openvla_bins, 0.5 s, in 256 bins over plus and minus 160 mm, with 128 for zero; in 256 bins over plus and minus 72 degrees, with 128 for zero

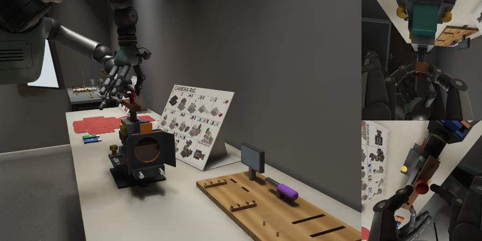R -161 -94 1073, 5 98 21, -58 20 -79, 33, tips 0 -27 145, 23 100 131, 0 25 146, -23 102 129. L -197 -73 1182, 33 61 -72, 94 -11 33, 19, tips 0 19 144, 23 -89 140, 0 -17 146, -23 -78 145. Base. Camera 406, -5 -98 -21

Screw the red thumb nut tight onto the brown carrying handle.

127 128 128 123 31 108 67 128 128 128 128 129 127 128 128 128 128 128 128 128 128 128 128 128 128 8 128 128 128 128 128 128 128 128 128 128 128 128 128 128 128
